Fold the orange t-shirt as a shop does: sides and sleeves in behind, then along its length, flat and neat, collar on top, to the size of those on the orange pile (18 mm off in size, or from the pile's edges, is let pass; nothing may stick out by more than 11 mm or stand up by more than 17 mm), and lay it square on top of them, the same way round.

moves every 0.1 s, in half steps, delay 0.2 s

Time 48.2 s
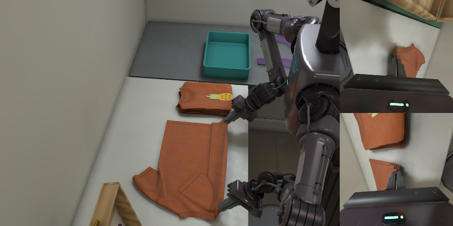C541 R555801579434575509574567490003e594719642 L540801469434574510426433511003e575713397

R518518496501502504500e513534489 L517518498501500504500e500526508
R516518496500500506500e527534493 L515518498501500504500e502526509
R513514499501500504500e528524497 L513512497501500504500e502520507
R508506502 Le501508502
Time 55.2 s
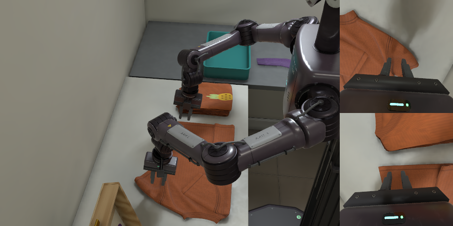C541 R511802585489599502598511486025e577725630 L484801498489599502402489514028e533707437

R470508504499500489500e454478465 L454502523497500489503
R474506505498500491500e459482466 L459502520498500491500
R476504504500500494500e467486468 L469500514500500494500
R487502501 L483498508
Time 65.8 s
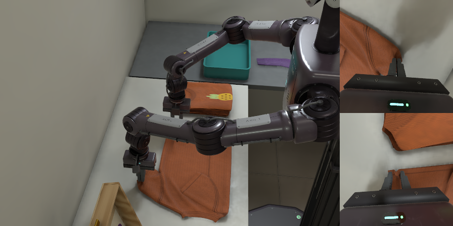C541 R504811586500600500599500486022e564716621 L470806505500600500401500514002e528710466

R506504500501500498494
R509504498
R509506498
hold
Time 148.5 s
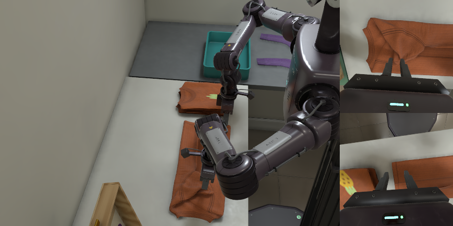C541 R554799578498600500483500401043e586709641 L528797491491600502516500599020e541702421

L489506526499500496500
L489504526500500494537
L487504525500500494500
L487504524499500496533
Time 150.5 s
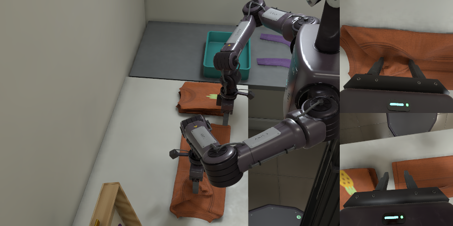C541 R554799578499600500483500401043e586709641 L522809502499600500516500599070e534709436

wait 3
L502492499
L502480499e496482499
L502472499e497480497
L502468501
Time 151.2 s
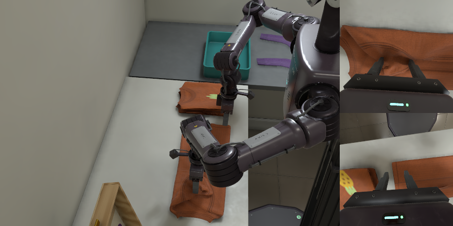C541 R554799578499600500483500401043e586709641 L522809502499600500516500599070e533709436

L502468501
L499472498500500500493
L484484481
L467494468501500498487
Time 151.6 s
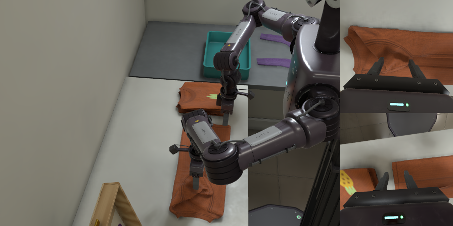C541 R554799578499600500483500401043e586709641 L522803502499600500516500599070e533705435

L458498464
L459498462500500500480
L461498462
L462500463500500500494
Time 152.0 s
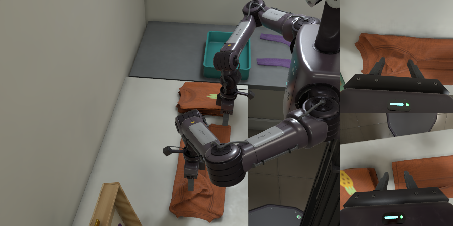C541 R554799578499600500483500401043e586709641 L515801497500600500516500599058e534703432

L461500462
L462498465
L479498480
hold
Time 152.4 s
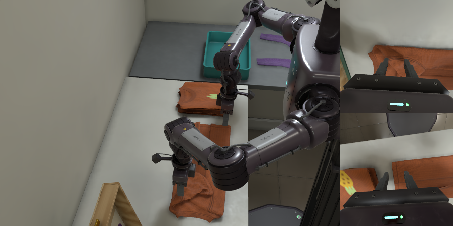C541 R554799578499600500483500401043e586709641 L506801489501600500516500599044e536702428

L502498499
hold
L500498500499500502503
L496502499
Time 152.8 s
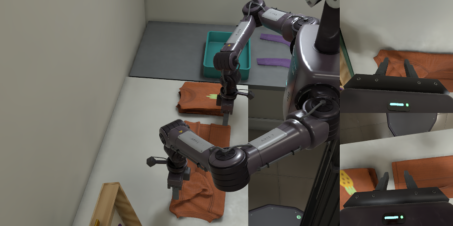C541 R554799578499600500483500401043e586709641 L503801486501600500516500599044e537702427

L492504498500500500506
L491504495
L492504498
L496514499
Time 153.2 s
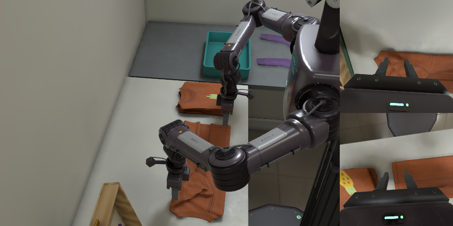C541 R554799578499600500483500401043e586709641 L502801486500600500516500599044e536702428

L501526498
L504530499
L502528501
L502520501
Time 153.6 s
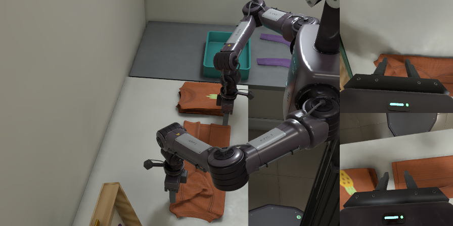C541 R554799578499600500483500401043e586709641 L501805485500600500516500599050e536704429

L502512499
L502508499
L502508499
hold
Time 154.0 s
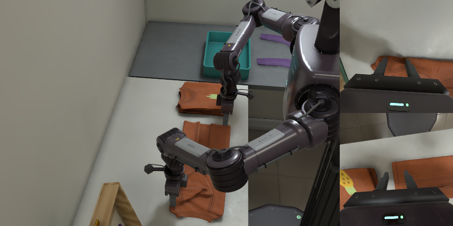C541 R554799578499600500483500401043e586709641 L501809486500600500516500599050e536706430

L502502499
L502488499
L502470499
L502460499
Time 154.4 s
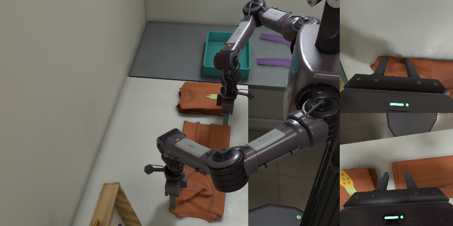C541 R555799578498600500483500401043e586709641 L501810486500600500516500599050e536706430

L503460503500500500504e499476498
L514474525
L525490546500500500508
L528498555
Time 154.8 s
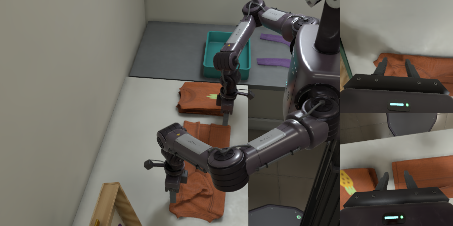C541 R554799578499600500483500401043e586709641 L501803486500600500516500599050e536703428

L528500557500500500504
L530500556
L532498556500500500504
L530498556
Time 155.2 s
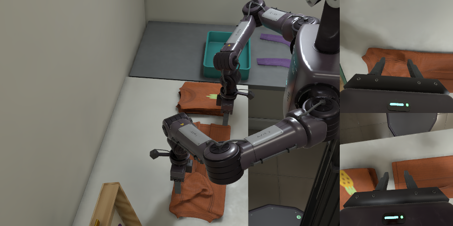C541 R554799578499600500483500401043e586709641 L506802497500600500516500599062e533703435

L528500551
L516512531
L506524508
L502530499
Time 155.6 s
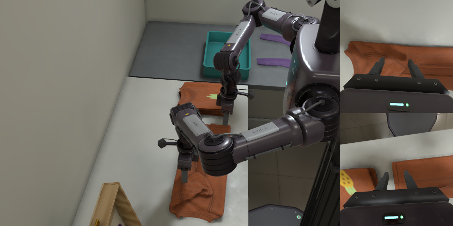C541 R554799578499600500483500401043e586709641 L512802509500600500516500599066e530706443

L501528496
L501520496
L502512501
L502508501
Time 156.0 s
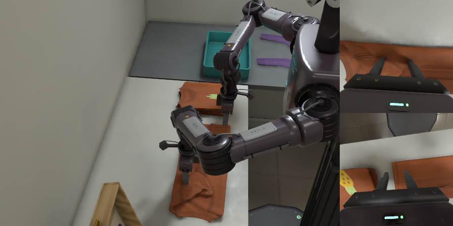C541 R554799578499600500483500401043e586709641 L513808511500600500516500599066e530709446

L502508499
hold
L502502499
L502488499
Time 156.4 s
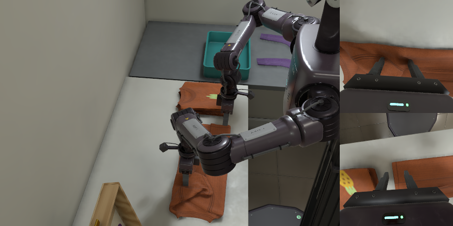C541 R555799578498600500483500401043e586709641 L513810511500600500516500599066e530710446

L502472499
L502460499
L502460499
L503476497
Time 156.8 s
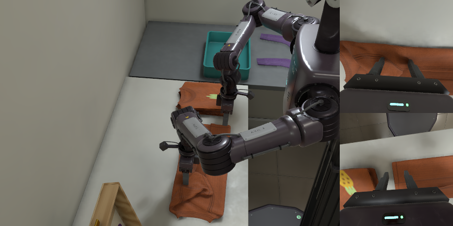C541 R554799578499600500483500401043e586709641 L513808511500600499516501599066e530709445

hold
L501498498
hold
hold
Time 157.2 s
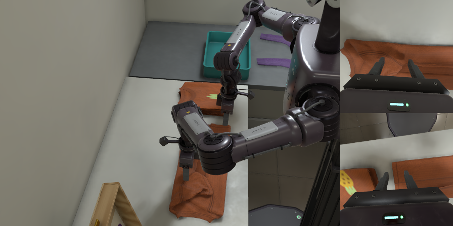C541 R555799578498600500483500401043e586709641 L513802511500600500516500599066e530706444

B500500499
R501500498 B500501498
R497500497500498500500 B500501496
R495498495 B499502494
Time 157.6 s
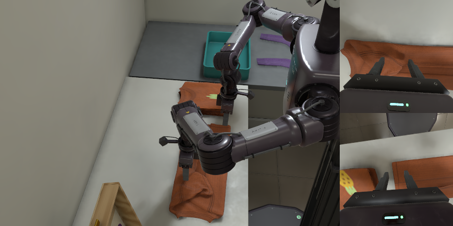C541 R554799578499600500483500401043e586709641 L513802511500600500516500599066e530706444

R495498495500498500500 B499502492
R495498495500496500500 B499502491
R493498494500494500500 B500503490
R491498495 B500504489
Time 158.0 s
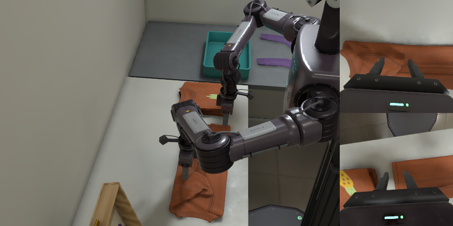C541 R555799578499600500483500402043e587709641 L513802512500600500519500598066e529706445

R488498492500496500500 B499504487
R488500491500494500500 B499504485
R490500491502492501500 B499504484
R488498492502492501500 B499504483
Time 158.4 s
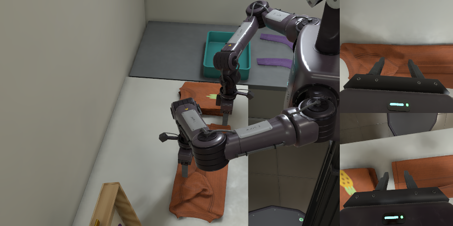C541 R554799578499600499483499402043e589709639 L513802514500600500522500598066e526706447

R486498492500494500500 B498505482
R486498490499494502500 B499506481
R484498489499492502500 B499506480
R482500489500492500500 B499505479
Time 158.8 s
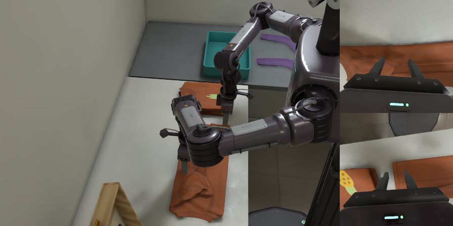C541 R554799578499600500483500401043e593710637 L513802519500600500527500596066e523706451

R482500489500490500500 B498506478
R482498489500490500500e476494489 B498506478
R482498489500492500500 B499506477
R481498487500492500500 B499506477
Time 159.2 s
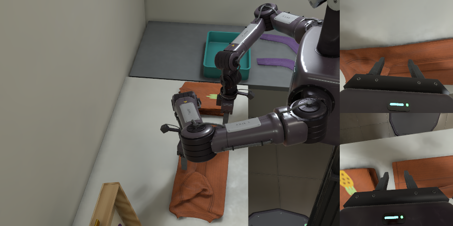C541 R555799578498600500483499401043e597710635 L513802524500600500534500594066e519706455

R480500488500490500500 B498507476
R480498488500490500500 B498507476
R481498487500490500500 B499507476
R480498488500490500500 B499507476
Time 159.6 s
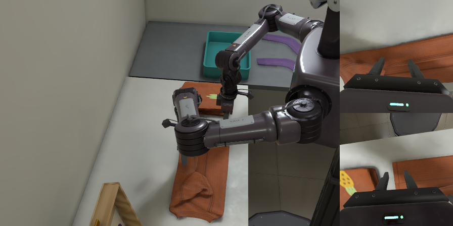C541 R555799578499600500483499401043e601709632 L514802529500600500540500591066e515706460

R480498488500490500500 B498507476
R480498488500492500500 B498506476
R483498487499492502500 B499506477
R482500489501492502500 B499506477
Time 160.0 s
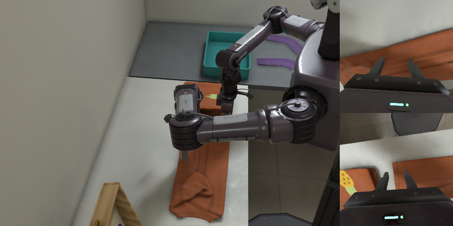C541 R555799578499600500483499401043e605710628 L516802534500600500547500588066e511706465

R480500488502490501500 B498506477
R482498489500490500500 B498506478
R484498489500492500500 B499506479
R484498489500494500500 B499506480
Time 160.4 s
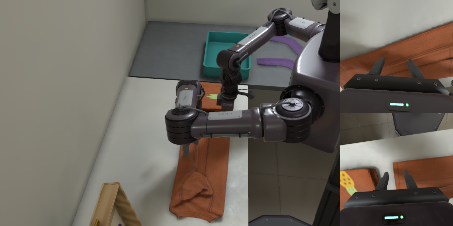C541 R555799579499600500483500401043e608710625 L517802540500600500553500585066e508706471

R484498491500492500500 B499505481
R486498492500492500500 B499505482
R488500491500494500500 B499505483
R488500491500494500500 B499505484
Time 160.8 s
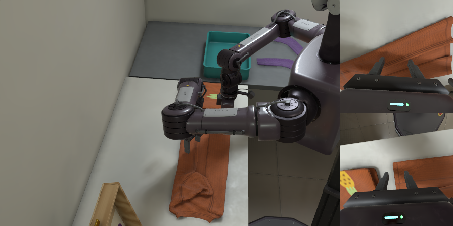C541 R555799579499600500483500402043e611710622 L519802544500600500558500581066e506706476

R489498493500494500500 B499504485
R489498493499494502500 B499503487
R491498494499496502500 B499503488
R493500496500496500500 B499503490
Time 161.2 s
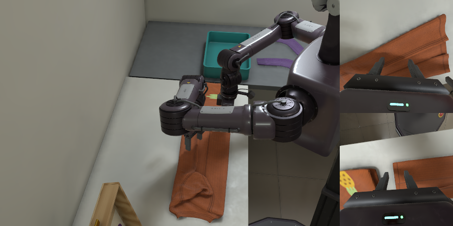C541 R555799579499600500482500402043e613710619 L520802547500600500562500579066e504706480

R495498496 B499503491
R495498495502498501500 B499502493
R497498495502498501500 B500501494
R499500498500498500500 B500501496
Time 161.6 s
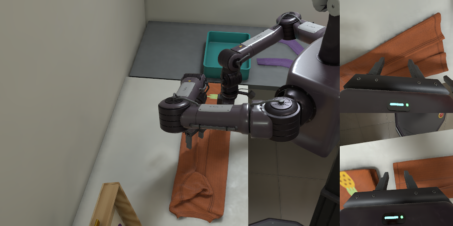C541 R555799579499600500482499402043e615710617 L522802549500600500565500576066e503706483

hold
hold
hold
R501500498 L500498508500496500497
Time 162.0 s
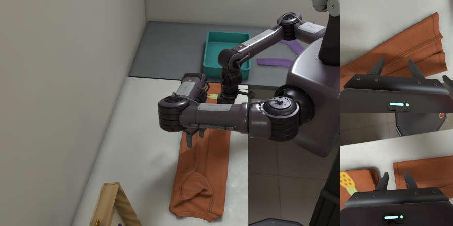C541 R555799579499600500482500402043e616710616 L522802550500600500565500576066e502706484

R501502498e496488501 L499500520500490500496
R500504500498500499500e494486500 L498502531498486501500
R500502500e496488501 L497502534498484501500
R501502498498500501500 L496500538498482501497e518496548
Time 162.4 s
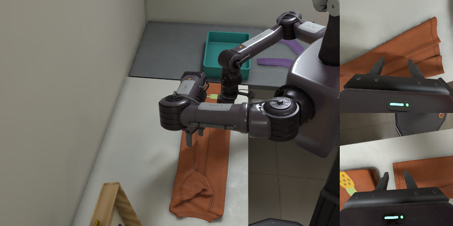C541 R555800579499600500482500402043e615709616 L522802552500600500563500578066e503706486

R501504496498498501500 L495500542498480501494e521486553
R503506497496498499500 L496500546499478502500e523492552
R501506498 L496500546499478502497
R499504498498500499500 L493500548498478501500
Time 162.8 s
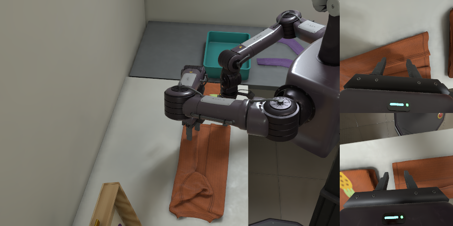C541 R555801578498600498483497401043e615708616 L520802562500600497549502587056e506705496

R499504498498500501503 L493502548498478501497
R501504498498500501500 L496502545498480501500e539504554
R501504498498500499500 L497502541498480501500e542494557
R501504498498500499500 L496500538499482502500e542490553
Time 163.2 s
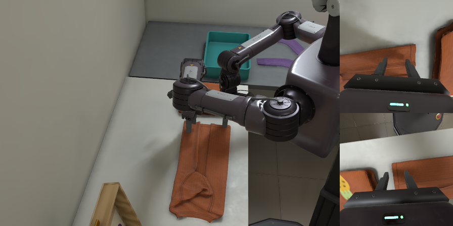C541 R554802578499600496483496402043e615709616 L519803572499600496536504593050e513706506

R501504496 L494498536499484502496e545494548
R501504498498500499500 L494500529499486502500e544504543
R499502498 L496500522499488502500
L499500510
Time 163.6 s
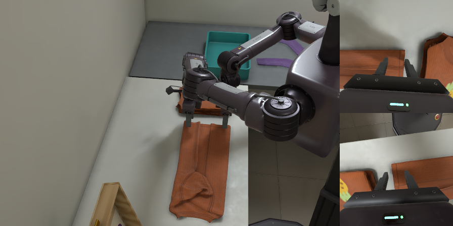C541 R554803578499600494483494402046e615710616 L517803582499600494521506598046e521705517

hold
hold
hold
hold
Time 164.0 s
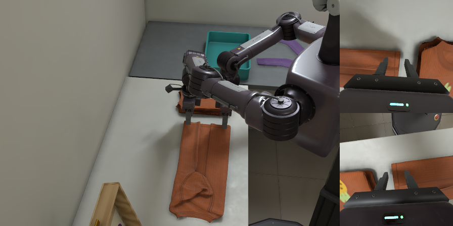C541 R554804578499600493483493402046e615710616 L517804585499600493517507598046e526705521

hold
hold
L502498494
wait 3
R501508496500498500500 L502508492500498500500
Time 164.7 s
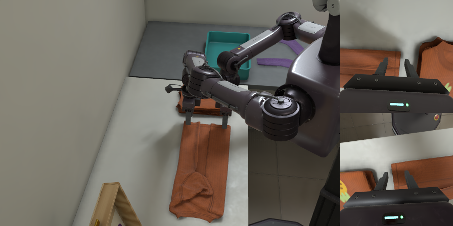C541 R554804578499600493483493402046e615710616 L517804584499600493517507598046e526705521

R502518494 L501518490500496500500
R502522492500496500500 L501522490
R502520494 L501520490500498500500
R501514496 L502514492
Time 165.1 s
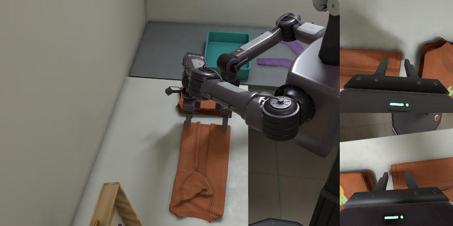C541 R554807578499600493484493401046e615711616 L517806583499600493515507599046e526707521

R501508498 L502506494
R501504498 L501504496
R501504498 L501504496
R501506498 L503504497
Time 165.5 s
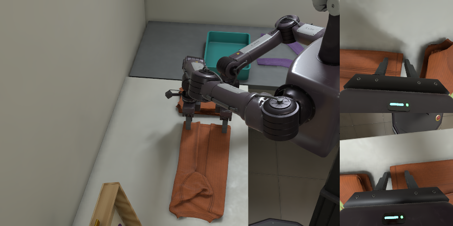C541 R554810577499600493485493401046e614713615 L517809583499600493515507599046e526709521

R502506499 L501504496
R501504498 L501504496
R501504498 L501504496
L501504496
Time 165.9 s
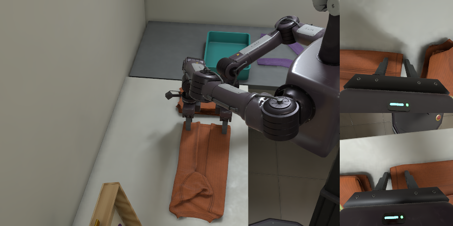C541 R554811577499600493485493401046e614713615 L517811583499600493515507599046e527710521

hold
hold
R501504498500500500494 L501504496500500500494
hold
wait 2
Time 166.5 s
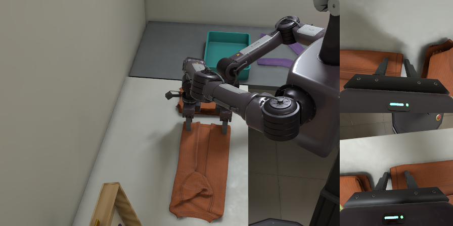C541 R554811577499600493485493401046e614714615 L517811583499600493515507599046e528710521

hold
hold
R502504499500500500494 L501504496502500501494
hold
hold
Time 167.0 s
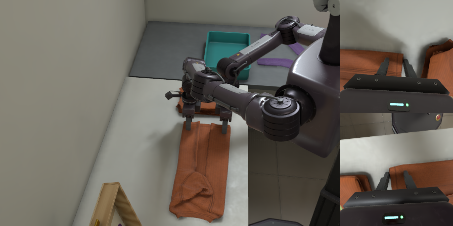C541 R554811577499600493485493401040e614714615 L517811583499600492515508599040e528710522

R502504501
R502504501502500499495 L502504499501500498495
hold
L502504499502500501500
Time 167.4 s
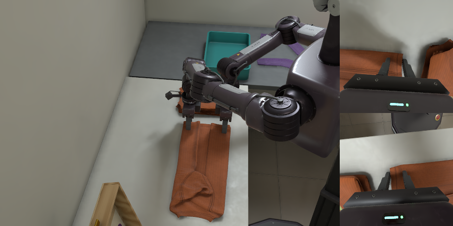C541 R554811577499600492485492401030e615714615 L517811583499600493514507599030e527710521

hold
R502506501502500501495 L503504497502500501495
hold
hold
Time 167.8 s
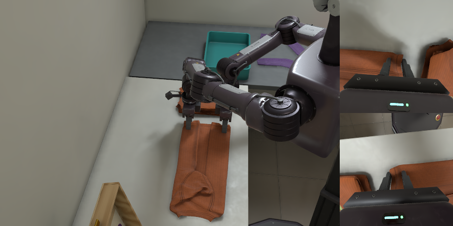C541 R554811577499600493485493401025e614714615 L517811583498600493514507599025e527710521

L502504499501500498500
R504506501501500498495 L502504499501500498494
hold
hold
